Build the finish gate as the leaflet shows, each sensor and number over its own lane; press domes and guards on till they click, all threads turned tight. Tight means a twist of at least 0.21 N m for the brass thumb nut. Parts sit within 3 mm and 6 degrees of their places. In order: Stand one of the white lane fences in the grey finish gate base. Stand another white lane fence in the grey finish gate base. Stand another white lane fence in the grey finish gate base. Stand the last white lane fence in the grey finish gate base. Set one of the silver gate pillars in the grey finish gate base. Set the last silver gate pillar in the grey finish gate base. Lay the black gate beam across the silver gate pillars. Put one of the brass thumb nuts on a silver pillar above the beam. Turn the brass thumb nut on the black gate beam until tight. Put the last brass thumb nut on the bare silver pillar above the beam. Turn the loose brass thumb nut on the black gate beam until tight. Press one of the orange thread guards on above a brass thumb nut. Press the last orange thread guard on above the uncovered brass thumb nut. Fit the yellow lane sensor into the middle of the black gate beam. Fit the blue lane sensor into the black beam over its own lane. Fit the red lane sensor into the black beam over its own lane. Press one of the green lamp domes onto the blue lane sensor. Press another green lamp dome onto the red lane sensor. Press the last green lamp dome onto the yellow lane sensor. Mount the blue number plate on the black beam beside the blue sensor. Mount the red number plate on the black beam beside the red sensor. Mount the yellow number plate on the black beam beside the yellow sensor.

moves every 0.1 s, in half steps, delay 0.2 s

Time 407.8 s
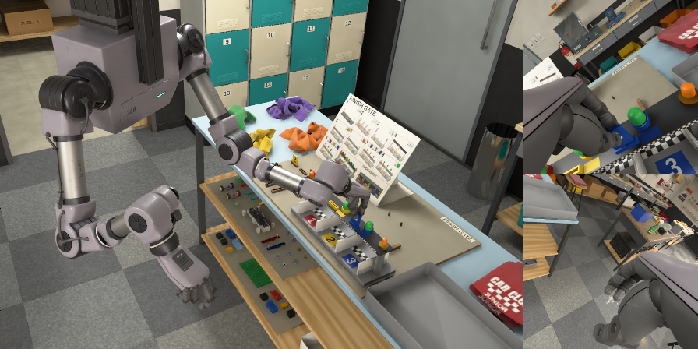C535 R464726449500600500585500447043t515518624i523576625m505576625r489540565l473538559e388726496 L581758565510599506416512447000t514460625i521447626m505445625r488457556l472460551e483713587

L500498497507500496500
L501498502502500499500
Li499513494m500507496
hold
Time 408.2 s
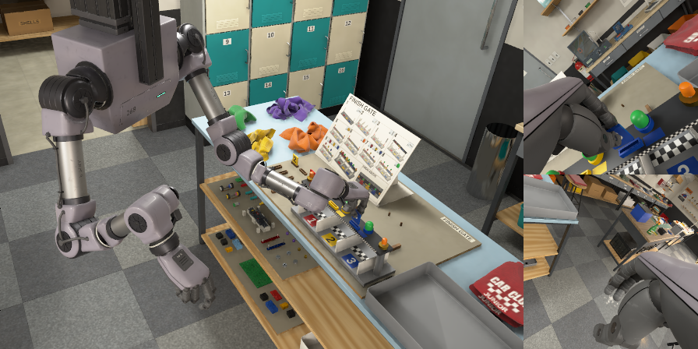C535 R464726449500600500585500447043t515518624i523576625m505576625r489540565l473538559e388726496 L581756564516597517416523450000t514460625i521447626m505445625r488457556l472460551e482712585

hold
hold
L499504498
L497508500
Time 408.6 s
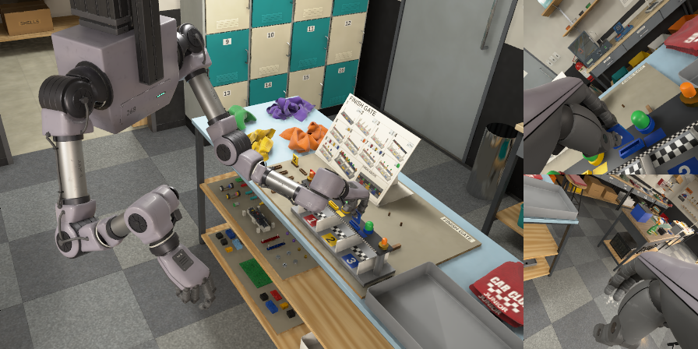C535 R464726449500600500585500447043t515518624i523576625m505576625r489540565l473538559e388726496 L581756564516597517416522450000t514460625i521447626m505445625r488457556l472460551e482713586

L497510500
L497510500498500501500
L498510501
L498512501
